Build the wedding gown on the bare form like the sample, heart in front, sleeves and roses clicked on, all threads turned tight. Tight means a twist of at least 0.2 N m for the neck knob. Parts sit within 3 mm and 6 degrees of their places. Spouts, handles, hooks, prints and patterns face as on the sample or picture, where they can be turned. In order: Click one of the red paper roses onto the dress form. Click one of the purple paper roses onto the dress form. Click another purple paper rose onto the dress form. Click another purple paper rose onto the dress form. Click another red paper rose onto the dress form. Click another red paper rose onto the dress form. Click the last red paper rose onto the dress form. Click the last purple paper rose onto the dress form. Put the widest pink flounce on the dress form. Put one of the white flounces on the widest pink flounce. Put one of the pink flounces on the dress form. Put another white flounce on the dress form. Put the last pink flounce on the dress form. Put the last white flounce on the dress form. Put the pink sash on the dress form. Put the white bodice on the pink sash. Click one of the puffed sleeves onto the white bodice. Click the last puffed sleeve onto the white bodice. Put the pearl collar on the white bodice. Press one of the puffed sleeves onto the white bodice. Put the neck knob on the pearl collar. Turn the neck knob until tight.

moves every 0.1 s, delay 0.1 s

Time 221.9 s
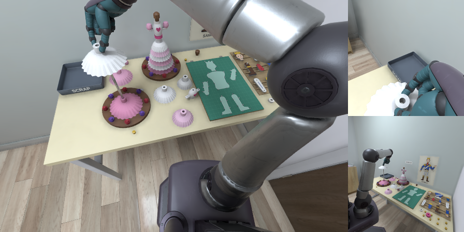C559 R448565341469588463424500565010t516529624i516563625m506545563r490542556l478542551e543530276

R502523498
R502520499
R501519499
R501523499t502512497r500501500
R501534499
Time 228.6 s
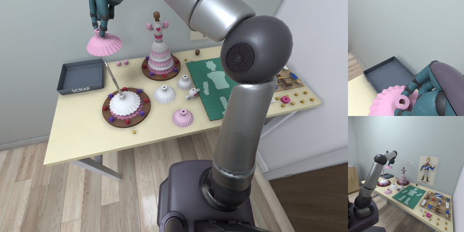C559 R441564364466588467430500571009t515529624i516561626m507544564r490542556l478542551e534537295

R516488446499494500500
R515499453499495500500
R513507464500496500500
R508509478500497500500t502513497m500501499r500501500l500500499
R505506489
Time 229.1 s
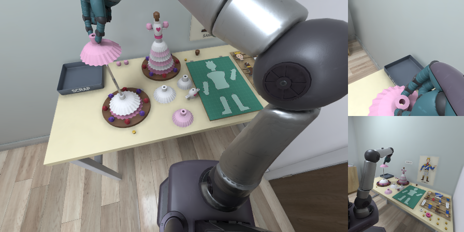C559 R447559344468588464425500566009t515529624i516561626m507544564r490542556l478542551e540531278

hold
R502500498
hold
hold
R501513499
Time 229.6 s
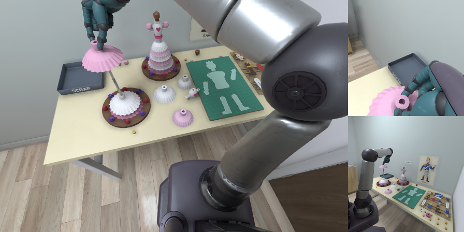C559 R448560341469588463424500565010t516529625i516561626m507545563r490543556l478542551e541530275

R501526499
R501532499
R501529499
R501523499
R502519499
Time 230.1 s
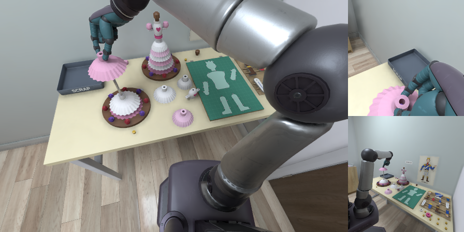C559 R448571341469588463424500565010t516529625i516561626m507545563r490543556l478542551e541530274

R502517499
R501519499
R501528499
R501539499
R501549499
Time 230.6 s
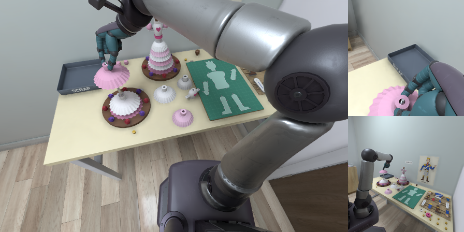C559 R448580341469588463424500565010t516529625i516561626m507545563r490543556l478542551e541530274

R501555499
R501558499
R501557499
R501549499
R501537498
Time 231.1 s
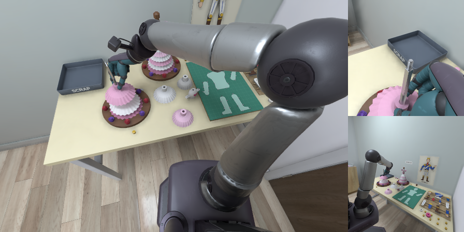C559 R448604341469588463424500565010t516529625i516561626m507545563r490543556l478542551e541531280

R501522498
hold
hold
hold
hold
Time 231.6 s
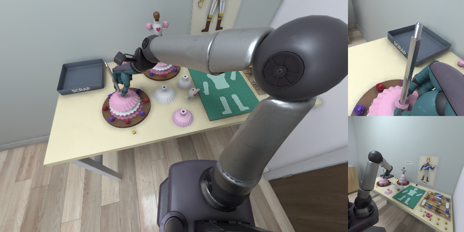C559 R448612341469588463424500565010t516529625i516561626m507545563r490543556l478542551e542533284

Rt500510497i501490497
R501498499t500503499i500497499
R501497499t500499500i500501500
R502496500i500501500
R507491503t500497500i500503500
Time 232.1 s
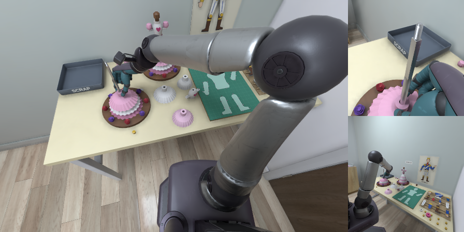C559 R448611341469588463424500565012t515527625i515563626m507545563r490543556l478542551e542533284

R513487508t500495500i500506500m500500501
R526487514t500490500i500512499m500501504r500500503l500499501
R539492518t500495500i500508500m500500505r500499504l501498505
R550499521i500504500m499500506r500498507l501499504
R556504522m499499505r500499504l501499506
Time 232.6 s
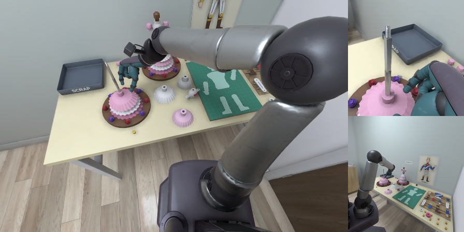C559 R457608346469588463424500565025t515520625i515574626m507545567r490542559l478540554e544532282

R559509523m500499505r500500503
R560512522m500499504r500500502l500499504
R558515521m500499503r500500502l500500502
R553516519
R541516514r500499501
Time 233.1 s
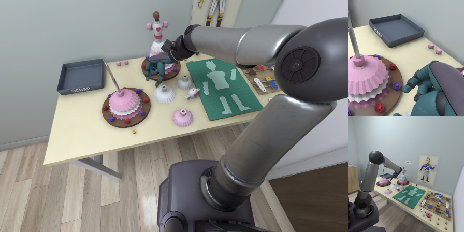C559 R482612355469588463424500565024t515520625i515574626m506544574r490541564l478539559e549533283

R528515510r500499501
R515510505
hold
Rr500500501
hold
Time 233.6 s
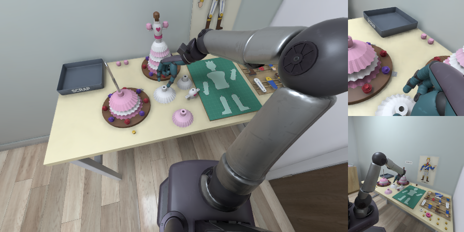C559 R491617359469588463424500565024t515520625i515574626m506543574r490540566l478539559e553535287

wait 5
R500508499
R500516499
R500522499
R501521499t500506500i500493500
R501515499
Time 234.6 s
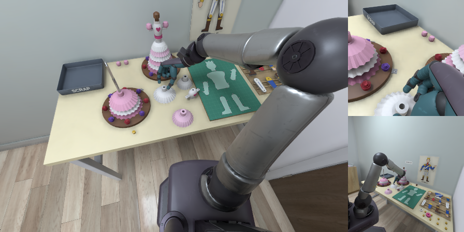C559 R491622359469588463424500565024t515520625i515574626m506543574r490540566l478539559e554536289

R501509499t500506500i500493500
Rt500505500i500493500
Rt500505500i500493500
R500500499t499505500i500492500
Rt500503499i500495498
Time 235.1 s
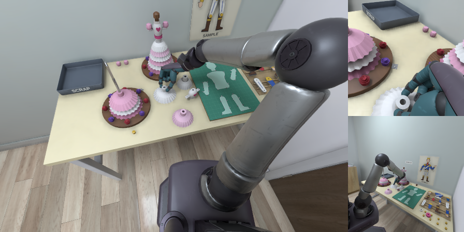C559 R491626359469588463424500565011t515528625i515564626m506543574r490540566l478539559e555537291

Rt501508498i502491497m500500498r500500498l501500499
Rt502513496i502488495m500500497r500500497l501500497
R501493499t502514496i502488496
R501483499t502515496i502487496m500500497r500500497l501500497
R500468499t502514496m500500497r500500497
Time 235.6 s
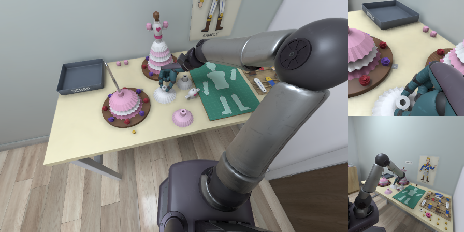C559 R491626359469588463424500565009t515529624i516562626m506544571r490540564l479539557e555537291

R498454498t502513497m500500497l500500498
R495443497m500500497r500500497l500500498
R491438495
R487437493m500500497r500501497l500501498
R484437490
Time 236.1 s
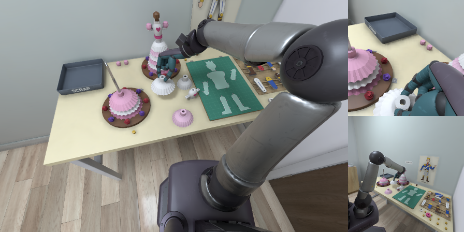C559 R489607359469588464424500565009t515529624i516562626m506544567r490540560l479540554e551533282

R481438488m500500497r500501498l500501498
R478440487
R474442485
R471444484m500501499r499501499l500501499
R467446482
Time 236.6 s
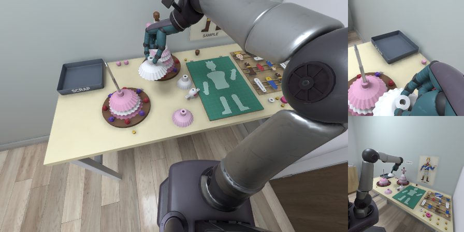C559 R481581354469588463424500565009t515529624i516562626m506544564r490541557l478541552e547530274

R464449480
R459455479
R454462477
R452473479r500501499
R452486481
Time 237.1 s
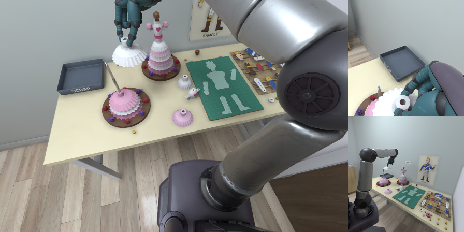C559 R464561346469588463424500565010t515529624i516562626m506545563r490542556l478542551e544530272

R459499486
R470509490t503514496i501487496
R482511495
R492508497
hold
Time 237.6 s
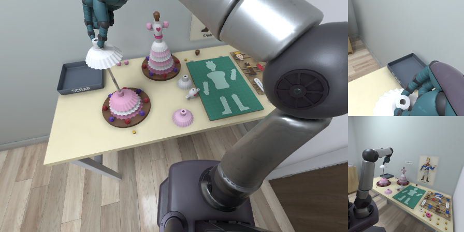C559 R448560341469588463424500565009t516529624i515562626m506545563r490543556l478542551e541530276

hold
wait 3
Rt501513497i502486496
R502499499
hold
hold
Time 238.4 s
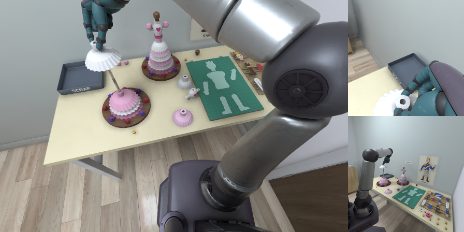C559 R447561341469588463424500565009t516529625i515562626m506545563r490543556l478542551e541530276

hold
R501512498
R502524498
R502530498
R502527498
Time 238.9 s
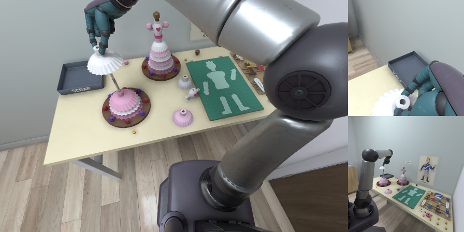C559 R448566341469588463424500565009t516529625i515562626m506545563r490543556l478542551e541530275

R502522499
R502518499
R502516499
R501516499
R501522499
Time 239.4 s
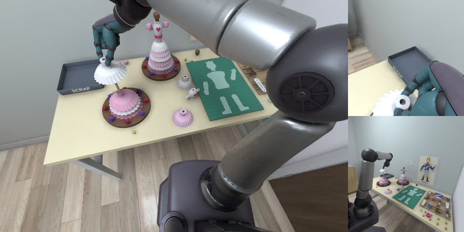C559 R448575340469588463424500565009t516529625i515562626m506545563r490543556l478542551e542530274

R501530499
R501541499
R501548499t500513496
R501553499
R501552499
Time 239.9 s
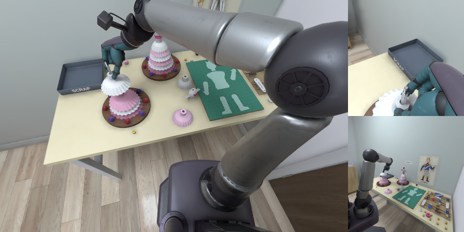C559 R448591340469588463424500564009t515529624i515562626m506545563r490543556l478542551e542531276

R501545499
R502534499
R501519499
R501508499
hold
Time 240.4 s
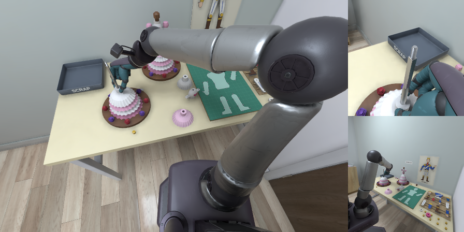C559 R448606340469588463424500565009t515529624i515562626m506545563r490543556l478542551e543532282

hold
Rt502510498i502489497
R501499499t500503499i500496499
R501498499t500499500i500501500
R502496500
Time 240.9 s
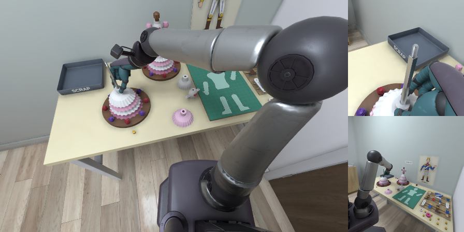C559 R448606340469588463424500565011t515528624i515562626m506545563r490543556l478542551e543532282

R507492503t500498500i500503500
R515488508t500496500i500504500
R529490512500499500500t500490500i500511499m500498503r500499504l500498504
R542494513500498500500t500494500i500508499m500499507l500499503
R554501509t500497500m500501507r500498507l501498506
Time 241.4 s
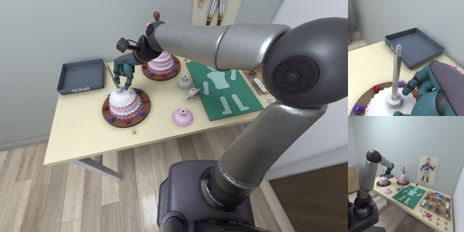C559 R454603343469588463423500564021t515521624i515571626m506544565r490542558l478541553e544532281

R560506501500497500500m500500506r500500504l501500503
R562510490500497500500m500500505r500500504l500500503
R561511482500497500500r500500502l500500502
R559512476500497500500i500499500r500500502
R558513472500497500500r500500502
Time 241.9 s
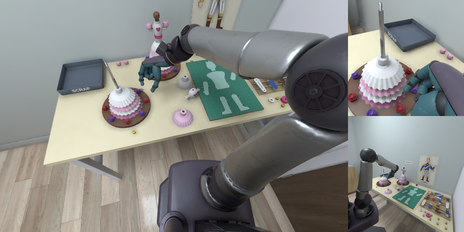C559 R479607342470588462421500562024t515520624i515574625m506544574r490541564l478540558e547530272

R556514470500497500500r500499501l501500501
R556514469500497500500r500499501
R554514472500497500500
R550514475499497500500
R540515482
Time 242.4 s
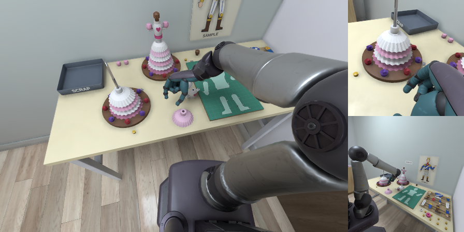C559 R502613330471588462419499558023t515520624i515573625m506544574r490540566l479540559e542528259

R529514488499498499500
R517509494
R508504497
hold
hold
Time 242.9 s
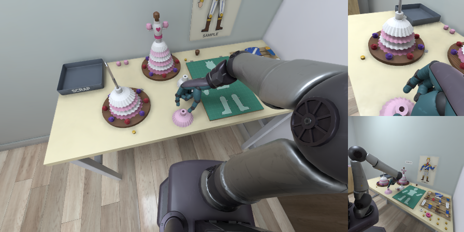C559 R512617326473588460418500557023t515520624i515573625m506544574r490540566l479540559e542528258

hold
hold
hold
R500500500
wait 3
R500509500
R500517500
R501522500
R501521500t500505500i500496500
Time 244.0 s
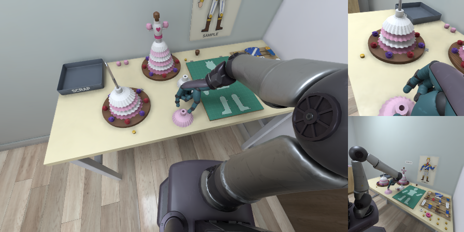C559 R512620326473588460418500557023t515520624i515573625m506544574r490540566l479540559e543528260

R501516499l500499501
R500510499t500505500i500496500
R500505499t500505500i500496500
Rt500504500i500496500
Rt500504500i500496500
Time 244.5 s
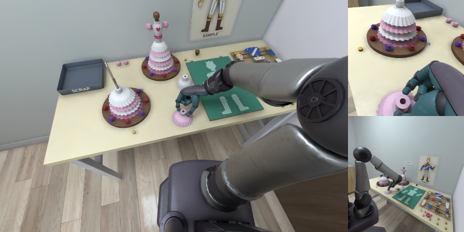C559 R512626326473588460418500557015t515526624i515568625m506544574r490540566l479539560e546529264

Rt500504500i500496500
Rt500500499i499500500
Rt500504499i500495499l500501499
Rt501509497i501491497m500500497r500500497l501500498
R501499500t501512497i502488496l501500497
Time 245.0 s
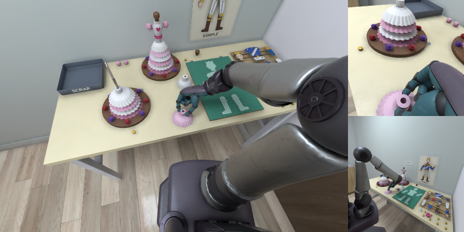C559 R512626326473588460418500557011t515529624i515566626m506544574r490540566l478539560e546529264

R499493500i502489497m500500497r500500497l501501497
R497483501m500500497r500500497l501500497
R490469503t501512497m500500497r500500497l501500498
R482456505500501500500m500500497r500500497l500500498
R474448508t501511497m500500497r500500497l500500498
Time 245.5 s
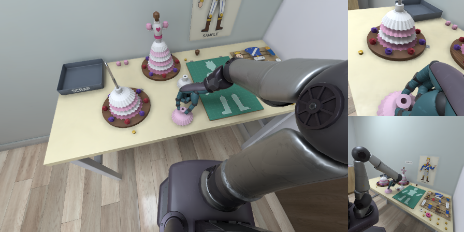C559 R510622327473588460418500557009t515530624i516564625m507544569r490540561l479539555e544529261

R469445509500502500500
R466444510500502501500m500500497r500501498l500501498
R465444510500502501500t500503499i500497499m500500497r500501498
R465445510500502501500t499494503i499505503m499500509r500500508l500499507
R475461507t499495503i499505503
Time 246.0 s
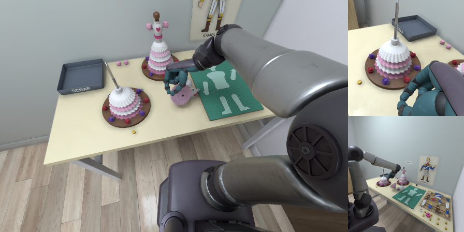C559 R498599331472588461419500559000t516541621i517554622m507544564r490540558l479540552e539528253

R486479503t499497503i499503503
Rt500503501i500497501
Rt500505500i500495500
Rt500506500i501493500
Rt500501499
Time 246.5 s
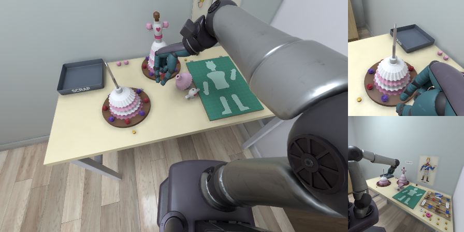C559 R491589333471588461420500560000t515538624i516556626m506544574r490540566l479539560e539528253

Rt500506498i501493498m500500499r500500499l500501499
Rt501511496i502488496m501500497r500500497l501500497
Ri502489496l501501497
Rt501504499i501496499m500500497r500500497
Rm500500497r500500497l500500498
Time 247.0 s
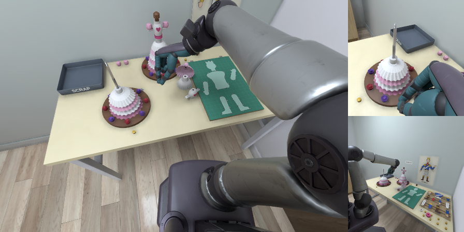C559 R491589333471588461420500560000t515542624i517552626m506544572r490540564l479539557e539528253

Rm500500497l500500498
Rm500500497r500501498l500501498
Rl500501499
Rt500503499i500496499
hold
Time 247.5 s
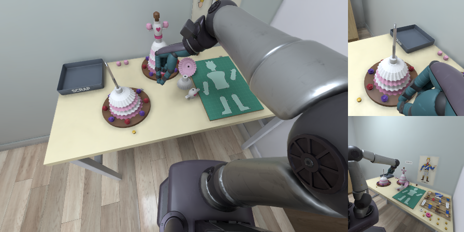C559 R491589333471588461420500560000t515541624i517552626m506544568r491541561l479540555e539528253

Rm500500501
hold
R503499507t500500499i500500499r499500501l500500501
R507500518t500490500i499513502m500500503r500500502l500500502
R513501533500499501500t500482500i498520501m500500505r500500502
R518503546501498503500t500482500i498523500m500500505r500500502l500500502
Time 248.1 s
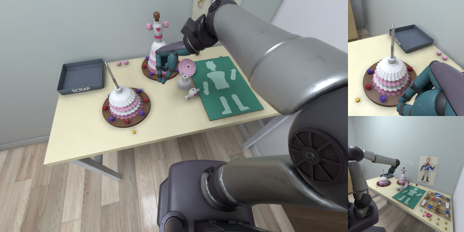C559 R492589335471588462420500560000t514538624i517552626m506544569r490541561l478540556e540528255

R522506555501497504500r500500502
R525509559501497505500i500507499r500500502l500500502
R527514559501496505500r500500502
R528518557502496505500r500500502
R529521555502496505500l500499501
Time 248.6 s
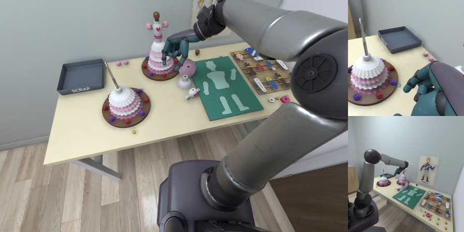C559 R500592357468586461417495556024t514520624i515574626m506544574r490541565l478540558e552532279

R531523554502497505500i500499499
R532523553501497505500t501501500
R533524553501497505500l501499500
R533524553501497505500
R532524553501496505500
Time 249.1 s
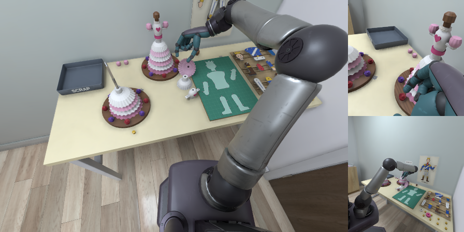C559 R513601381464585460415488551024t515520624i515573625m506544574r490541566l478539559e563545303

R528526550501496504500
R524529546501497504500
R517536537501497504500
R511541527501497504500
R505541516500497504500
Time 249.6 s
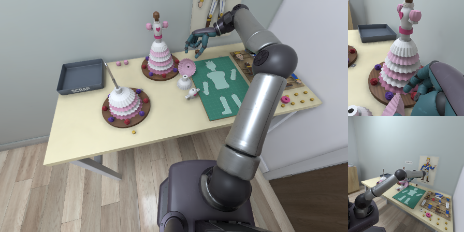C559 R524613401461582459414482547024t515520624i515573625m506544574r490541566l479539559e568568325

R502535507500498503500
R501523502
R500511500
hold
hold
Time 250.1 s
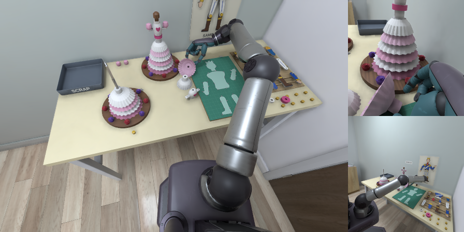C559 R526626406459581458413478544024t515520624i515573625m506544574r490541566l479539559e569579331

hold
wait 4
R498504496499501499500
R495509494499502499500
R494513492498503498500
R494512493498503498500t500504500i500496500
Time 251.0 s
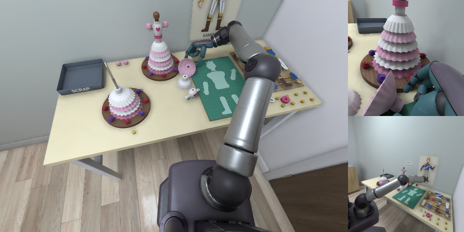C559 R524628405459581458413480546024t515520624i515573625m506544574r490541566l479539559e569578330

R496509495
R498506496499502499500
Rt500503500i500496500
Rt500503500
Rt500503500i500496500
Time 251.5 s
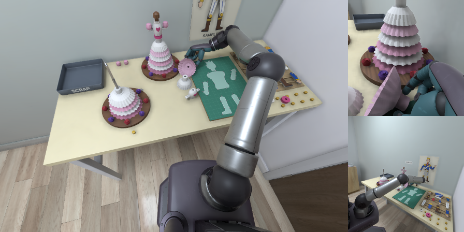C559 R523632403459581457414482549017t515525624i516569625m506544574r490541566l479539559e569576329

Rt500503500i500496500
Rt500503500i500496500
Rt500503500i500496500
Rt500504500i500496500
Rt500501500i500499500
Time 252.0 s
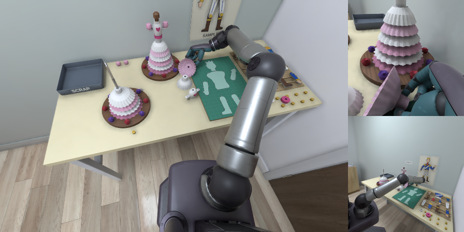C559 R523632403459581457414482549011t515528624i516564626m506544574r490541566l479539559e569576329

Rt500505498i500495498m500500499r500500499l500501499
R500498500t500508498i501491497m500500497r500500497l501500497
R500497500l501500497
R501490500t500509498m500500497r500500497l501500497
R503483501t501509498m500500497r500500497l500500497
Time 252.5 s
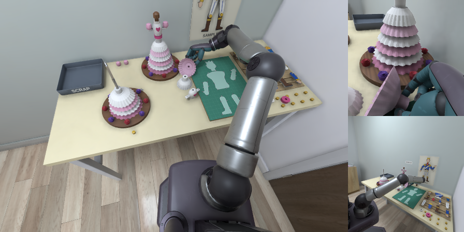C559 R523631403459581458414482549009t515529624i515562625m506544571r490540563l479539557e569576329

R504480501503502499500m500500497
R505481501505505497500m500500497r500500497l500500498
R506481500508509494500
R507481500511512491500m500500497r499500497l500501498
R509481500513514489500
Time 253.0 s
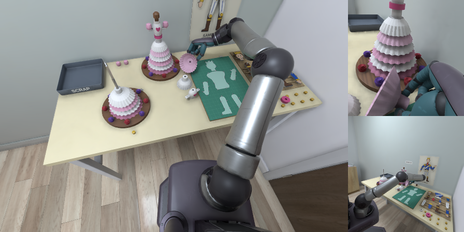C559 R525624404460585465417483553009t515529624i515562625m507544567r491540559l479539553e569570325

R511481500513515488500m500500497r500501498
R512482500513515487500
R514483500512515487500m500501498l500501499
R515485499512515486500r500501499
R515486500512515486500
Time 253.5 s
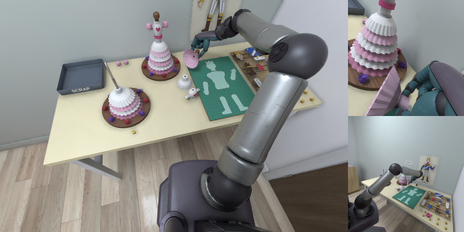C559 R530617406472595490427486567010t515529624i515562625m507545563r490541557l478541551e567553311

R516488500511515485500
R516489500511515485500r499501499l500501500
R517491500510515485500
R518491500510515484500
R519493500509515484500
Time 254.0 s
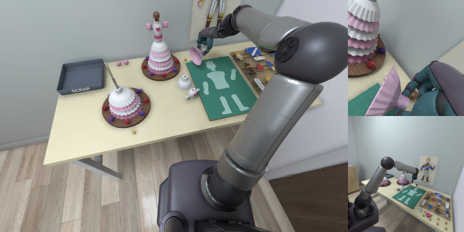C559 R538613407493599509441488580010t515529624i515562625m507545563r490542556l478542551e560541298

R518494500508514483500
R518495501508514483500
R518496501507514483500
R519497501507514483500
R519498501506514482500
